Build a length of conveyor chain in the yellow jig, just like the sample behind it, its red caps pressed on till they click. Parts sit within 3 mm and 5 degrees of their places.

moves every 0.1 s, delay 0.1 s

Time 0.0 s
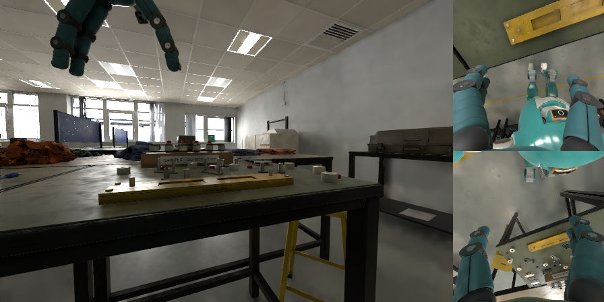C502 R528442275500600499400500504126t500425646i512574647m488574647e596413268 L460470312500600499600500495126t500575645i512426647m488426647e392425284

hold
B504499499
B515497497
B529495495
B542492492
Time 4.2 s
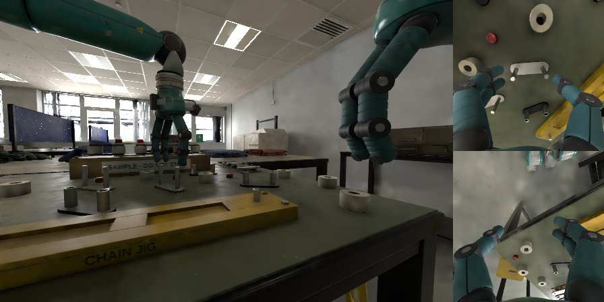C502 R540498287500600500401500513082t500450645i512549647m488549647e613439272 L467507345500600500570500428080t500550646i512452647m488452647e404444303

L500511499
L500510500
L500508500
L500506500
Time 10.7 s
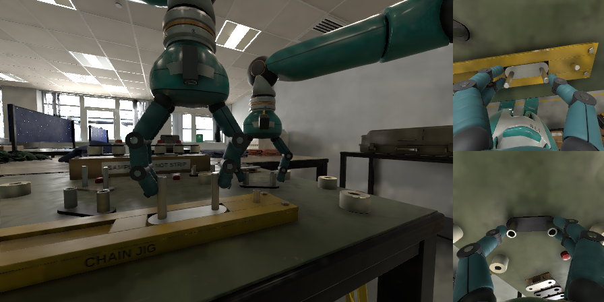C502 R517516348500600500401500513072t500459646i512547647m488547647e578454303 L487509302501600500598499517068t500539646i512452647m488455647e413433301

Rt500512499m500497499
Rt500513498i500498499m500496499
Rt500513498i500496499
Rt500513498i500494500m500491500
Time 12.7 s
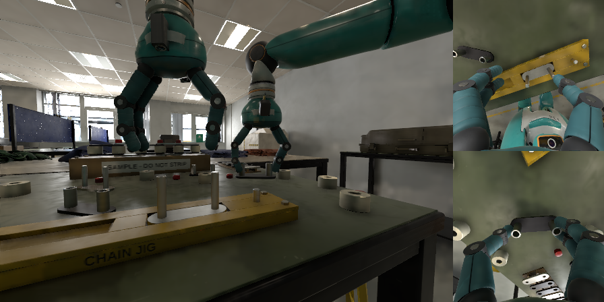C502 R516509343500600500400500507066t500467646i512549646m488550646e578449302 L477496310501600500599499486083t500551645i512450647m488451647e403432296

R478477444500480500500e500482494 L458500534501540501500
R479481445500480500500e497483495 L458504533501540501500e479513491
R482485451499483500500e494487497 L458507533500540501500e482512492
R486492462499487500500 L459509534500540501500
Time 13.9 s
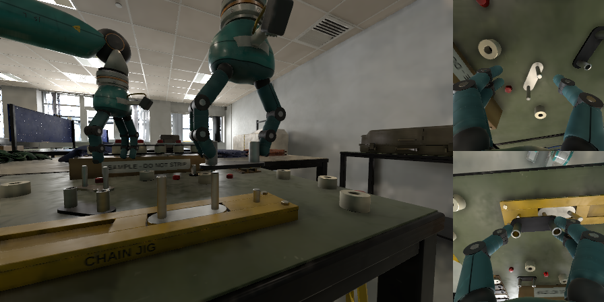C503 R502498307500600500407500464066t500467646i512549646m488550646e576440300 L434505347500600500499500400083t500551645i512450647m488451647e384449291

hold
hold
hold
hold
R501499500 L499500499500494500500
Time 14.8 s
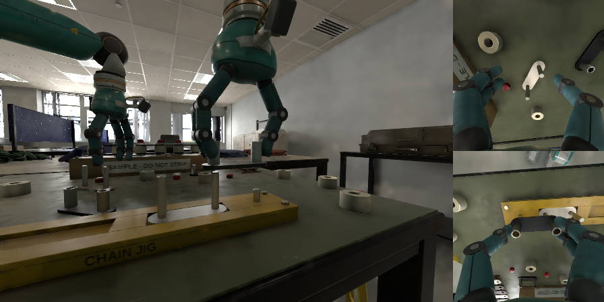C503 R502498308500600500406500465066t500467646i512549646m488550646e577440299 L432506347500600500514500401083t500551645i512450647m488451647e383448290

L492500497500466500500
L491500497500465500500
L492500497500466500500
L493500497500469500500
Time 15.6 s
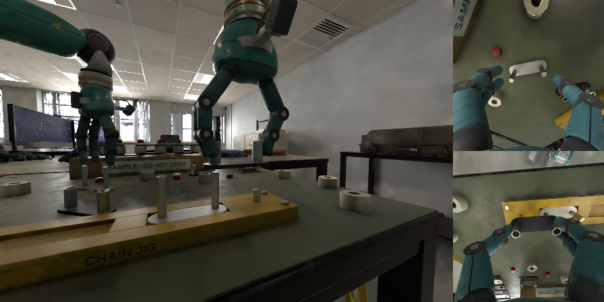C502 R503498308500600500406500465066t500467646i512549646m488550646e577440299 L426506345500600500586500450083t500551645i512450647m488451647e380447286

L499500499500495500500
hold
hold
L500499500500500500500
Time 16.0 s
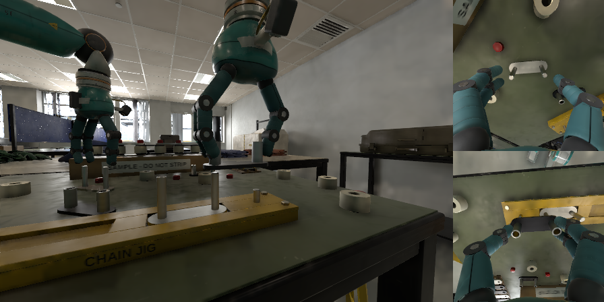C503 R503498308500600500406500465066t500467646i512549646m488550646e577440299 L426506345500600500591500458083t500551645i512450647m488451647e379447285

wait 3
R500501500 L500502501
R500502500 L499505501
R500504500 L499508500
R500505500 L500509499
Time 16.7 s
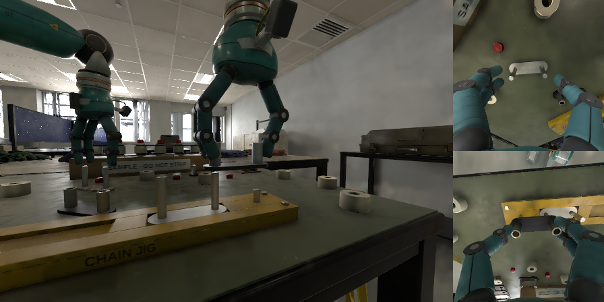C502 R503499308500600500406500465066t500467646i512549646m488550646e577441299 L426507345500600500591500458083t500551645i512450647m488451647e379447285

R500507500 L500510500
R500509500 L500510500
R500511500 L500508500
R500513500 L500505500
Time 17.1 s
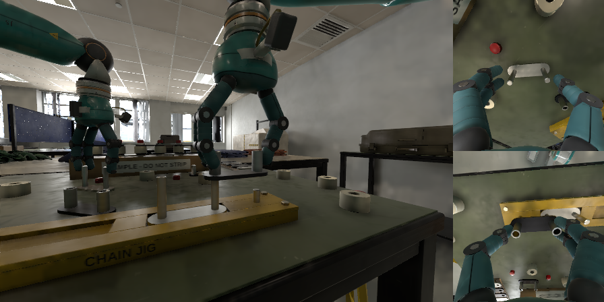C503 R503502308500600500406500465066t500467646i512549646m488550646e577442300 L426511345500600500591500458083t500551645i512450647m488451647e379449286

R500514500
R500513500
R500512500
R500510500e500503501
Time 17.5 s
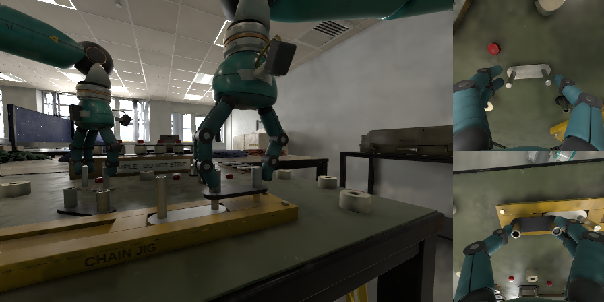C503 R503508308500600500406500465066t500467646i512549646m488550646e577446301 L426513345500600500591500458083t500551645i512450647m488451647e379449286

R500507500
R500503500
hold
R500500500
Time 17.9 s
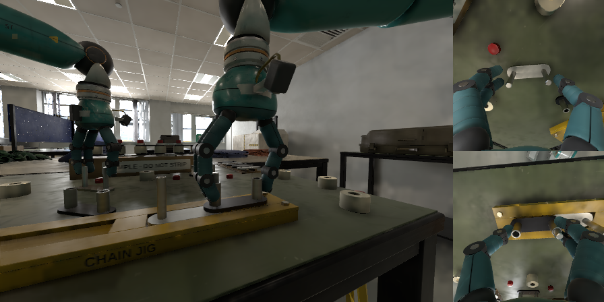C502 R503512308500600500406500465066t500467646i512549646m488550646e577447301 L426513345500600500591500458083t500551645i512450647m488451647e379449286

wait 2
Lt500487500m500510500
hold
Lt500488500m500510500
Lt500489500m500509500
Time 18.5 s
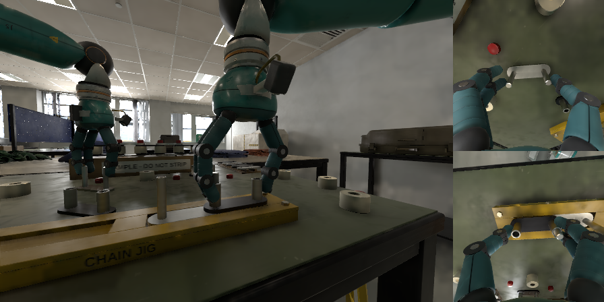C503 R503512308500600500406500465066t500467646i512549646m488550646e577447302 L426513345500600500591500458072t500543646i512450647m488456647e379449286

Lt500488499m500510499
Lt500487499
Lt500487498
Lt500487498
Lt500487498
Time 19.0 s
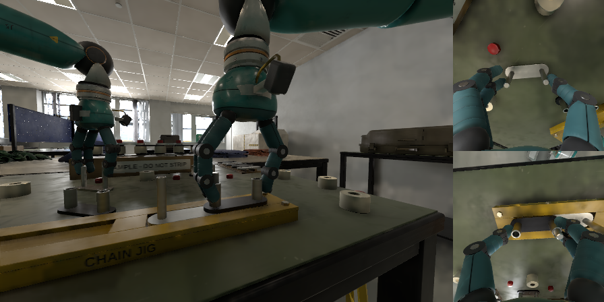C503 R503512308500600500406500465066t500467646i512549646m488550646e577447302 L426513345500600500591500458069t500539646i512450647m488454647e379449286

hold
hold
Rt500506499i500498500m500495500 L500493500
Rt500499500i500500501m500500501 L500486500
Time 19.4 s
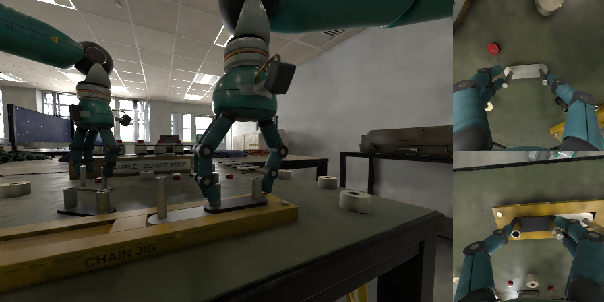C503 R503512308500600500406500465066t500467646i512549646m488550646e577447302 L426512345500600500591500458068t500537646i512450647m488453646e379449286

R500498499t500498500i500501500m500502500 L501482500
Rt500497500i500502500m500503500 L500482500
R500498500t500497500i500503500m500503500 L500485500
Rt500489500i500508500m500507500 L500491500
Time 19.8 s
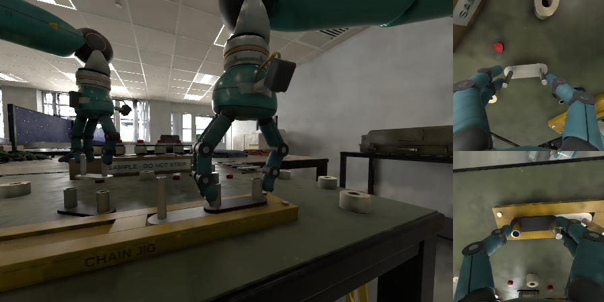C503 R503511308500600500406500465072t500464646i512551646m488553646e577447301 L426505345500600500591500458068t500537646i512450647m488453646e379447285

R500495500t500484499m500507500 L500496500
R500491500i500503500m500503500
R500487500i500498500m500498500
R500484500i500495500m500494500
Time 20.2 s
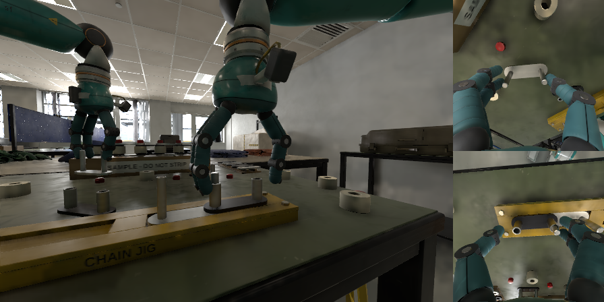C503 R503508308500600500406500465092t500449645i512558647m488559646e577446301 L426504345500600500591500458068t500537646i512450647m488453646e379447285

R500483500t500499500i500494500m500493500
R501484500
R500487500
R500491500
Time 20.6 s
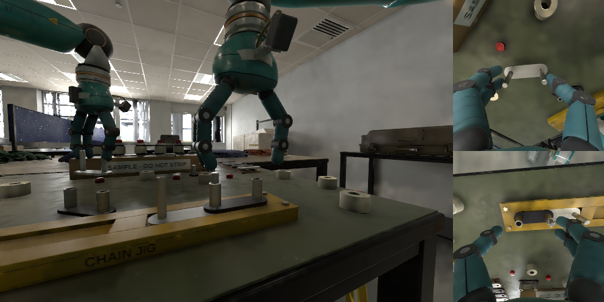C503 R503501308500600500406500465088t500447645i512552647m488552646e577443300 L426504345500600500591500458068t500537646i512450647m488453646e379447285

Re500495498
hold
hold
hold
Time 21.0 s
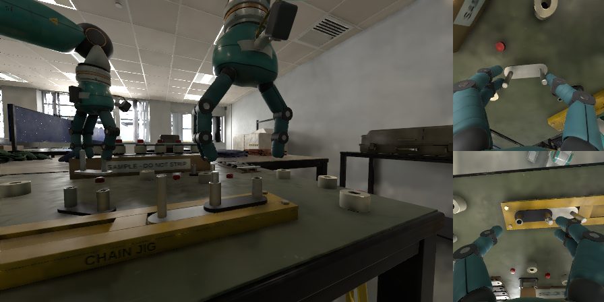C503 R503499308500600500406500465088t500447645i512552647m488552646e577441299 L426504345500600500591500458068t500537646i512450647m488453646e379447285

L500499500
B501497506
R500500500 B503491517
B507485530
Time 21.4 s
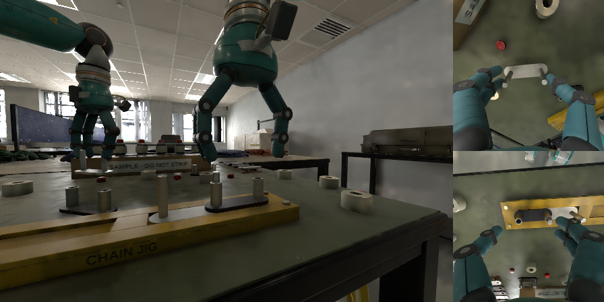C502 R503499308500600500406500465088t500447645i512552647m488552646e578441299 L426503345500600500591500458068t500537646i512450647m488453646e380447286

B510479541
B512474551
B514471558
B515468564
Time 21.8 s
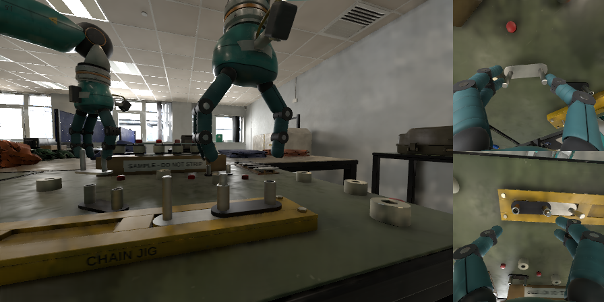C503 R503499308500600500406500465088t500447645i512552647m488552646e578441297 L426503345500600500591500458068t500537646i512450647m488453646e379447287

B516467567
B517466568
B516467566
B515469563
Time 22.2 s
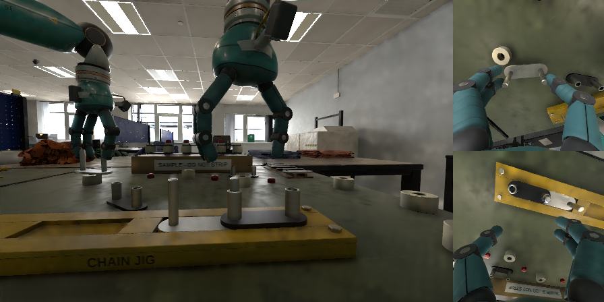C502 R503499308500600500406500465088t500447645i512552647m488552646e577441297 L426503345500600500591500458068t500537646i512450647m488453646e379447288

B514472557
B512476549
B509480539
B506486529
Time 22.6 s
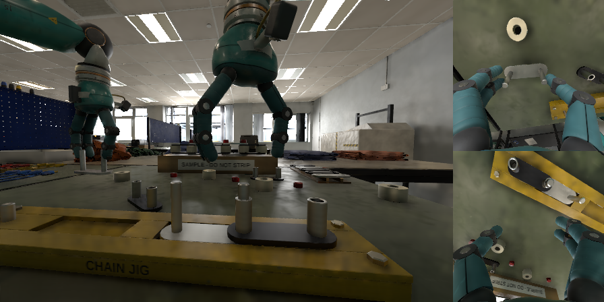C503 R503499308500600500406500465088t500447645i512552647m488552646e577440298 L426503345500600500591500458068t500537646i512450647m488453646e379447286

B503492517
hold
hold
hold
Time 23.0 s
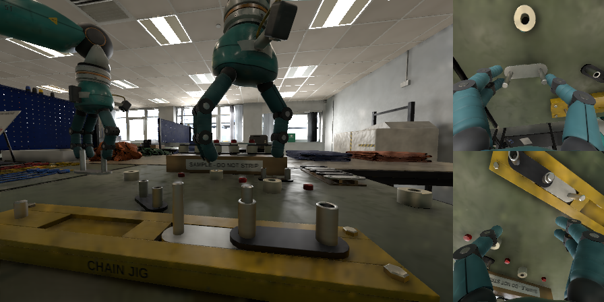C503 R503499308500600500406500465088t500447645i512552647m488552646e577441299 L426503345500600500591500458068t500537646i512450647m488453646e379447285

hold
hold
R505502509500503500500t500499500m500499500 L507499492
R510504520500506500500t500503500i500496500m500496500 L514499482500499500500
R516505531500510500500t500501500i500498500m500498500 L523499472
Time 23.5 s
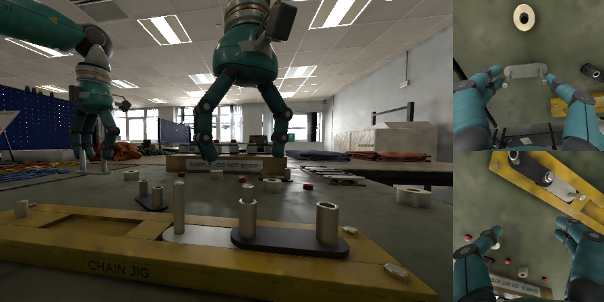C503 R504500309500600500406500467088t500447645i512552647m488552646e578441299 L427503344500600500591500458068t500537646i512450647m488452646e379446285

R521506541500513500500t500504500i500496500m500496500 L530499463500499500500
R526507550500515500500t500501500i500500501m500500501e512507498 L536499456500498500500
R529508555501517500500i500501500 L540500452500498500500
R529508556501518500500i500501500m500501500 L542500449500498500500e508491505
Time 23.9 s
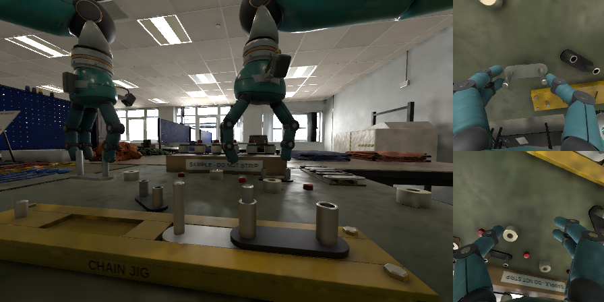C503 R512502326500600499401500484082t500450645i512549647m488548646e582445299 L439503328500600501592500460068t500537646i512450647m488452646e378445283

R529509556501517500500 L541501449499498500500e513489509
R527508551501516499500 L537502454499498499500e515490511
R523508544500514499500 L532503461499498499500e517492513
R517507535501511500500 L526504470
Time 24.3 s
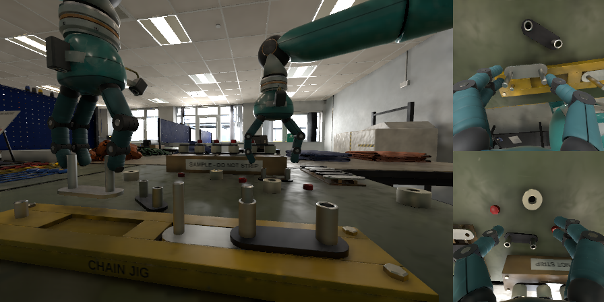C503 R525506350500600499401500510083t500449645i512549647m488549647e582449301 L455504306500600501593501463068t500537646i512450647m488452646e383441286

R512507525501508500500 L519505478
R507506515501504500500 L512505486
R503504508501502500500 L506504492
R501502504 L502503497
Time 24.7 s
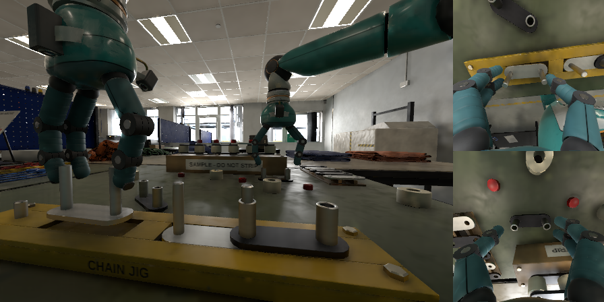C503 R531509361500600499403500522083t500449645i512549647m488549647e578452303 L464506295500600500593500464068t500537646i512450647m488452646e389439291

hold
hold
L500499500500499500500
hold
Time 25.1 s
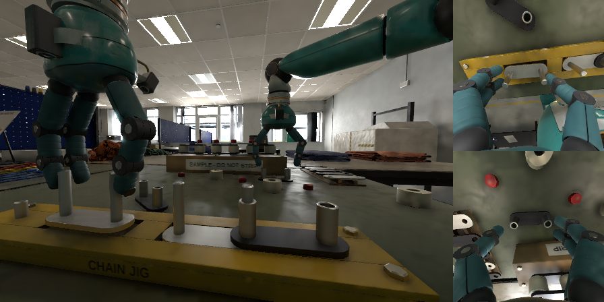C503 R532509362500600500403500523083t500449645i512549647m488549647e578453303 L464507295500600500593500463068t500537646i512450647m488452646e389439292

hold
hold
R500501500 L501500501498499501500
R500503499 L501500502493498502500
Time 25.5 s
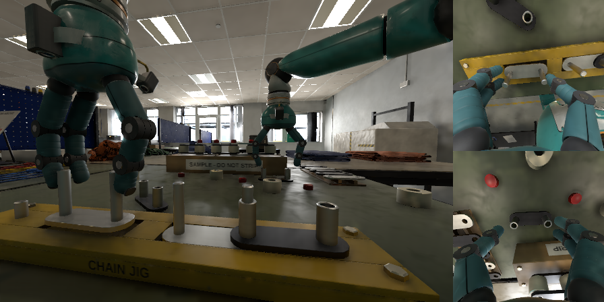C503 R532509362500600500403500523083t500449645i512549647m488549647e578453303 L464506295500600500593500464068t500537646i512450647m488452646e389439292

R501505500 L500500503492498501500
R501505500 L500500502496498501500
R500505500 L500500501
R500505500 L501500502500500500500
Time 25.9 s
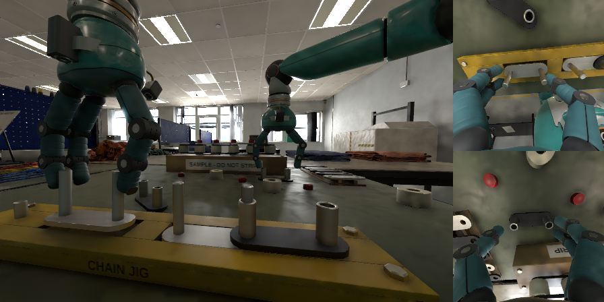C503 R532511362500600500403500523083t500450645i512549647m488549647e578453303 L464507295498600492594499467068t500537646i512450647m488452646e391440293

R500505500 L501501502
R499505500 L500502501
R499505500 L500502501
R500505500 L500501502
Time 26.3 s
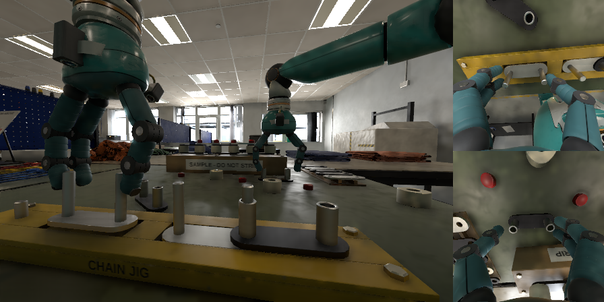C503 R532513362500600500403500523083t500450645i512549647m488549647e578455303 L465507296498600492594499467068t500537646i512450647m488452646e391441294

R500505500 L501500502501500500500
R500505500 L500501499504500499500
R500504499 L500502496505500499500
L499502496506500499500
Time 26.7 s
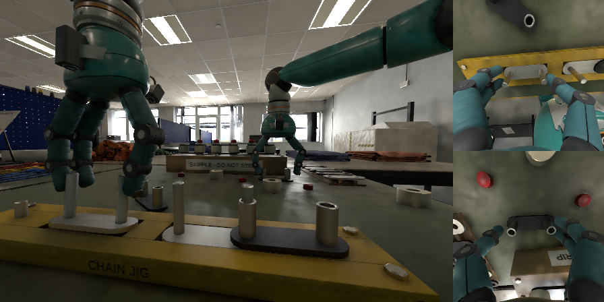C503 R532515362500600500403500523083t500450645i512549647m488549647e578456303 L465508296499600494594499467068t500536646i512450647m488452646e391441293

L500501497505500499500
hold
hold
L500500500
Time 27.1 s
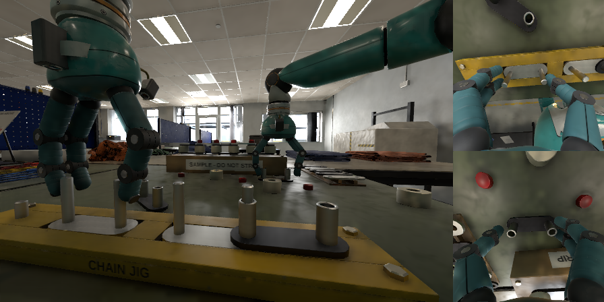C502 R532516362500600500403500523083t500450645i512549647m488549647e579456303 L465509295500600500594500467068t500536646i512450647m488452646e390441293

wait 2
Rt500513500i500496500m500497500
hold
Rt500512500i500497500
Rt500510500
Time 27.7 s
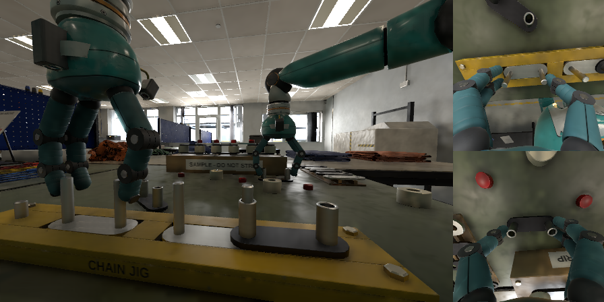C503 R532516362500600500403500523071t500459645i512547647m488547646e579456303 L465509295500600500594500467068t500536646i512450647m488452646e390441293

Rt500511500m500497500
Rt500512499i500498500m500495500
Rt500513498i500497500m500493500
Rt500513498i500494500m500491501
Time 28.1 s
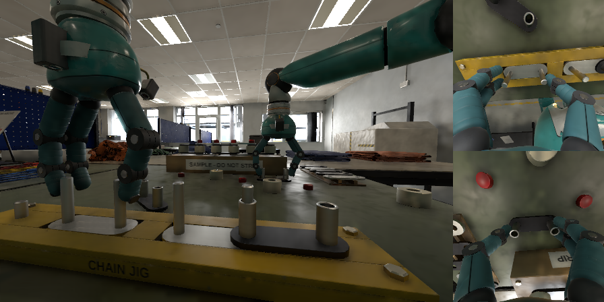C502 R532516362500600500403500523068t500464646i512548647m488549646e579456303 L465509295500600500594500467068t500536646i512450647m488452646e390441293

Rt500513498i500493500m500490500
Rt500513498i500491500m500490500
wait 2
R500496500 Lt500495499m500507500
R499492499 Lt500499500m500500501
R496488494 L500499500t500502500i500498500m500499500
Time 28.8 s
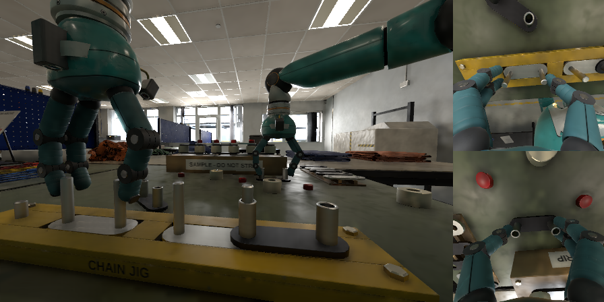C503 R532515362500600500403500523066t500466646i512548647m488549647e579456303 L465509295500600500594500467068t500536646i512450647m488452646e390441293

R491487487e502488497 L500498500t500503500i500497500m500498500
R483485477500499500500 Lt500504500i500495500m500497500
R476485467 L499498500t500510500i500494500m500494500
R470486457 L498491502t500512500i500497500m500495500
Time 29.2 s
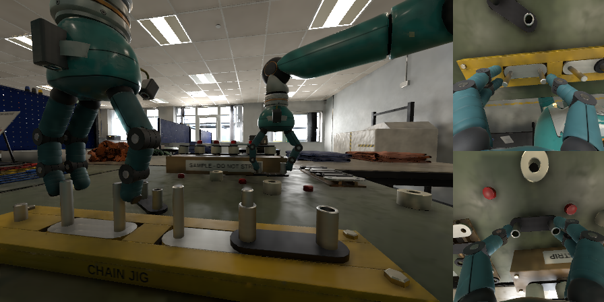C503 R527511356500600500403500523066t500466646i512548647m488549647e579452302 L465509295500600500594500467073t500539646i512448647m488449646e390441292

R464484451e497483496 L496482507i500501500m500499500
R461484447500499501500e492482497 L492478517500501500500i500504500m500503500e494494491
R461486446e488485499 L486479528i500506500m500506500e492496490
R462486447499499500500e483485500 L481485540500502501500e493502494
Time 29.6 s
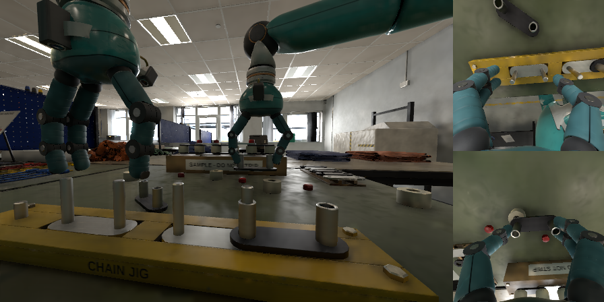C502 R513504336500600501402500522066t500466646i512548647m488549647e579445300 L463502299500600500594500467087t500550646i512446647m488446647e388438290

R462488447e478486501 L476493548499502501500m500503500e493507497
R461489447499499501500e474485500 L474499553500502500500i500501500e495509500
R462490447499499501500 L474504553501503500500e499510504
R466493452 L474509553e502510507
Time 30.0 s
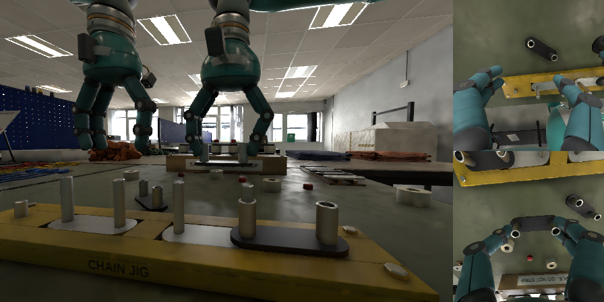C503 R496498313500600500402500521066t500466646i512548647m488549647e569438301 L454497319500600500593500464083t500551646i512450647m488450647e385440288

R471496459 L474512554500502500500
R477499468 L475514554500503500500
R483501477 L475516553501503501500
R490504486 L478516548501502501500
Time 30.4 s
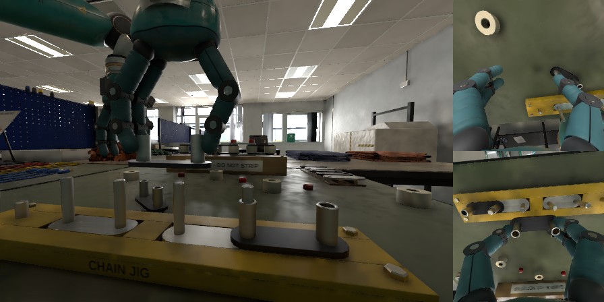C502 R482497295500600500402500520066t500466646i512548647m488549647e557434300 L443502343501600499592499460083t500551646i512450647m488450647e387446292

R495504493500499500500 L481516542501502500500
R498502497 L485515532
L490514523
R500500500499500501500 L494511515501501501500
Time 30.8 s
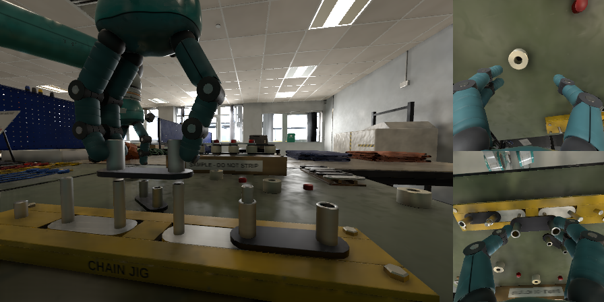C503 R479498291501600500402501520066t500466646i512548647m488549647e553434300 L434509361500600499591499458083t500551646i512450647m488450647e393451298

L497508508
L499504503
L500501501
hold
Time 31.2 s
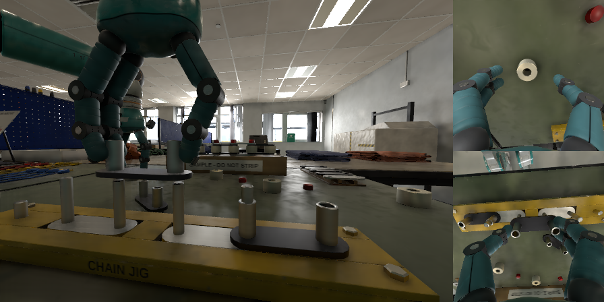C503 R479498291500600499402500520066t500466646i512548647m488549647e554434301 L433513365500600500590500457083t500551646i512450647m488450647e395453300

hold
hold
R501500500501501500500 L500502501t500492500i500508500m500509500
R502501499501502500500 L501504502t500489500i500511500m500512500
R502503499500502500500 L501507501t500490500i500512500m500512500e501500500
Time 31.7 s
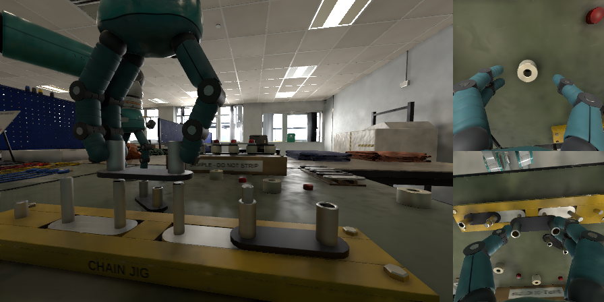C502 R480498291500600500402500520066t500466646i512548647m488549647e554434301 L433513366500600500590500457077t500548646i512454647m488454647e395453301

R501505500 L500509500t500493500i500512500m500512500
R500507500 L500510500t500496500i500510500m500505500
R500509500 L500511500t500491500i500505500m500505500
R500512500 L500508500t500495500i500504500m500504500
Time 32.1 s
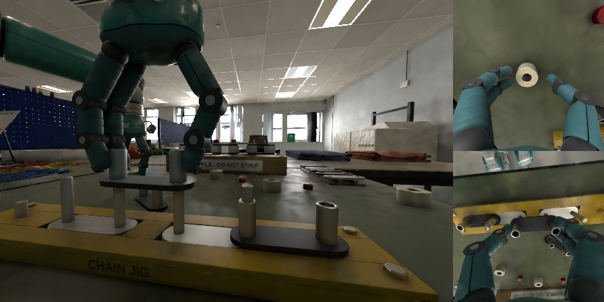C502 R480501291500600500402500522066t500466646i512548647m488549647e554435301 L433517366500600500590500457055t500539646i512467647m488466647e395454301

R500514500 L500505500t500495500
R500514500 Lt500497499i500504499
R500513500e497503501 L500501500t500493498i500506499m500506499
R500512500 Lt500499500i500500499m500501500
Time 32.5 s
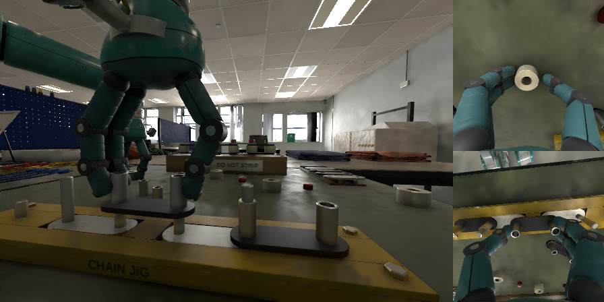C503 R480507291500600500402500522066t500466646i512548647m488549647e554438302 L433519366500600500590500457046t500532646i512470646m488469647e395455301

R500509500 Li500498500
R500507500
R500504500 Lt500501500
Lm500499500
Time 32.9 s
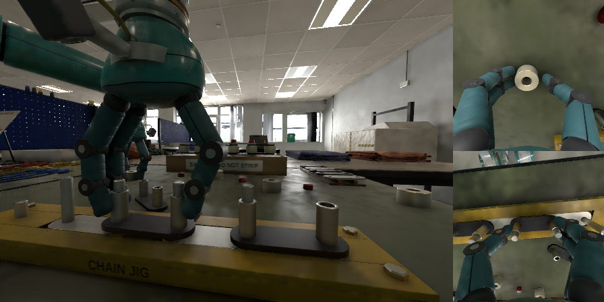C503 R480511291500600500402500522066t500466646i512548647m488549647e553439303 L433519366500600500590500457044t500532646i512470646m488470647e395455301

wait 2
Rt500506499i500499500m500495500 Lt500495500i500504500m500505500
Rt500499500i500499500m500500501
R500499500t500498500i500501500m500501500 Lt500495500i500504500m500505500
R500498500t500497500i500502500m500502500 Lt500495500i500504500m500505500
